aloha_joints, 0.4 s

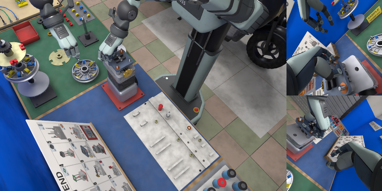R joints 117 11 33 50 -6 -68 -78, 614 -79 295, -1 0 -100, 0 100 0, 11, tips 13 23 105, 13 56 106, 5 37 63, -8 33 56. L joints 128 -7 60 96 66 1 20, 506 -28 242, 0 0 -100, -99 -17 0, 6, tips 15 -26 91, 15 -51 91, 5 -38 54, -8 -36 48. Torso joints 825. Base. Camera 723 452 880, -31 -37 -88, -80 59 4
[2.229, -0.117, 1.047, 1.683, 1.147, 0.017, 0.357, 0.07, 0.015, -0.026, 0.091, 0.015, -0.051, 0.091, 0.005, -0.038, 0.054, -0.008, -0.036, 0.048, 2.034, 0.188, 0.584, 0.872, -0.107, -1.182, -1.367, 0.13, 0.013, 0.023, 0.105, 0.013, 0.056, 0.106, 0.005, 0.037, 0.063, -0.008, 0.033, 0.056, 0.825, 0.000, 0.000, 0.000]

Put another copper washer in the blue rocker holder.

[2.229, -0.117, 1.048, 1.683, 1.147, 0.016, 0.356, 0.09, 0.014, -0.025, 0.091, 0.015, -0.052, 0.091, 0.005, -0.038, 0.054, -0.008, -0.036, 0.048, 2.033, 0.188, 0.584, 0.871, -0.107, -1.183, -1.367, 0.13, 0.013, 0.023, 0.105, 0.012, 0.056, 0.106, 0.005, 0.037, 0.062, -0.008, 0.033, 0.055, 0.825, 0.000, 0.000, 0.001]
